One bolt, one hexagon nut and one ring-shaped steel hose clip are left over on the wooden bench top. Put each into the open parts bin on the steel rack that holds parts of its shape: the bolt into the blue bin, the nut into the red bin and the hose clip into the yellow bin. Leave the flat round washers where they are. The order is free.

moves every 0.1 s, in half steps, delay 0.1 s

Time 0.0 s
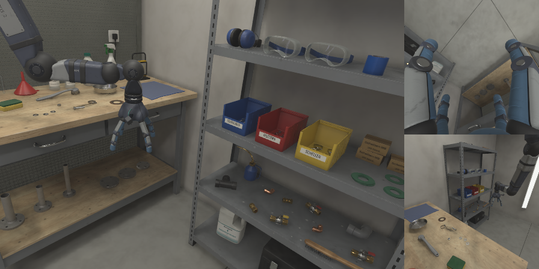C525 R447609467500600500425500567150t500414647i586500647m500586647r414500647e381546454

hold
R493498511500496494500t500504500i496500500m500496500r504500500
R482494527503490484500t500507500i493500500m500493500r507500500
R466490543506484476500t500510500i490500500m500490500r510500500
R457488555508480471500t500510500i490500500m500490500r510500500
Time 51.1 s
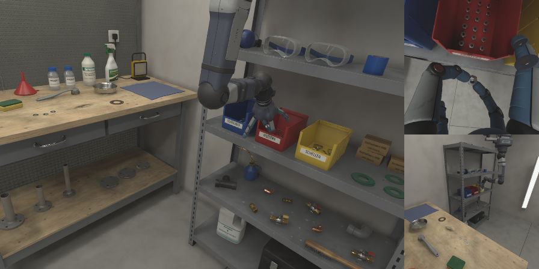C525 R579603509534586537530527409013t500485632i594500643m500514632r397500638e512550437

hold
hold
hold
R518506524494496504500
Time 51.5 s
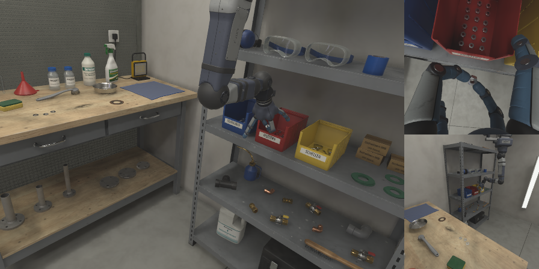C525 R579603509534586537530527409013t500485632i594500643m500514632r397500638e512550437

R536514549487492507500
R547518562489496507500
R542524556494500505500
R542528552493504507500
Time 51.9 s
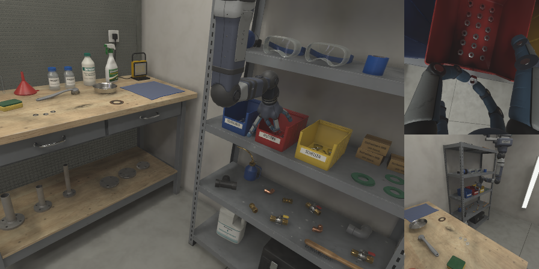C525 R586606519529590532532523408013t500485632i594500643m500514632r397500638e522551447

R542534548491504511500
R537542541487502515500
R526546528481496516500
R515542517477490516500
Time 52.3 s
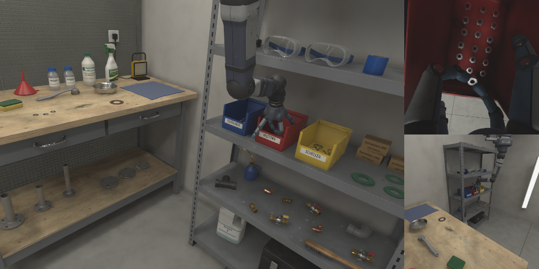C525 R594615529521595524528517406013t500485632i594500643m500514632r397500638e535548462

R507538509477488516500
R502530502481486512500
R500524498485486511500m500497498
R498520498489490509500t500501500m500499500
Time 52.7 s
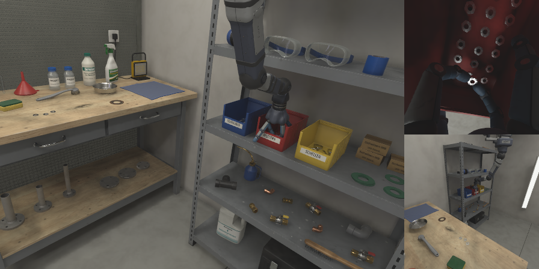C525 R596622530509599510536506407013t500485632i594500643m500514632r397500638e546542475

R500512500492492505500t500499500m500501500
hold
Rt500499500
R500500500500500502500t500499500m500501500
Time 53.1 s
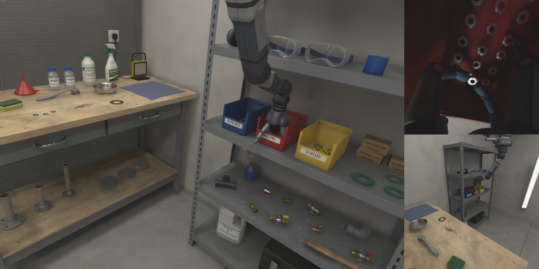C525 R595625530505600505541502409016t500484632i594500643m500516632r397500638e550539480

Rt500497500m500503500
hold
Ri510500494m500503500r495500496
Rt500499500i515500491r493500495
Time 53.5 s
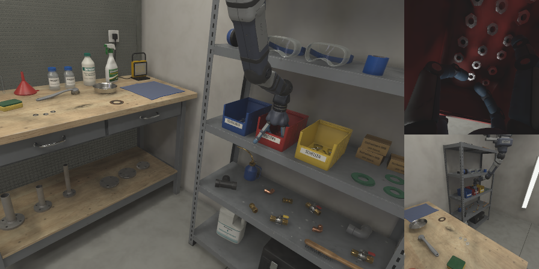C525 R595625530504600505541503409021t500481632i594500643m500518632r396500638e551539480

Rt500499500i515500490r493500494
Ri511500492m500501500r493500494
Ri507500494r496500497
hold
